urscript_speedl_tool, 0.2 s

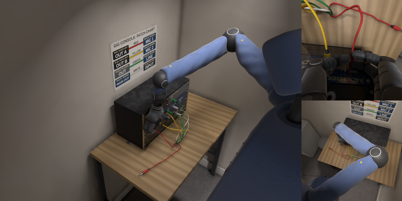R 21 968 1063, -10 99 7, -58 0 -81, 4, tips 0 -15 158, 15 11 159, -15 12 160. Base. Camera 1861, 0 58 82, 100 -1 0

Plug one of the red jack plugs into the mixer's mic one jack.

speedl(in_tool([0.016, -0.001, 0.000, 0.00, 0.00, 0.00]), a=5)
rq_move(244)
set_thumb([0.000, -0.110, 0.050])
set_index([0.000, 0.100, 0.030])
set_middle([0.000, 0.100, 0.035])
set_base([0.000, 0.000, 0.00])
